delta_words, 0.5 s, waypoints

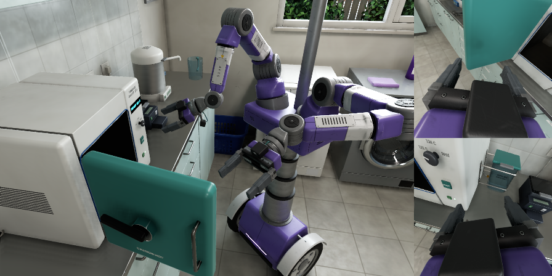R -179 545 977, -91 42 2, -13 -31 94, 94. L 72 477 524, -73 34 -59, -62 0 78, 94. Camera 737, -1 54 84, 100 1 0

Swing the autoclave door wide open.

done
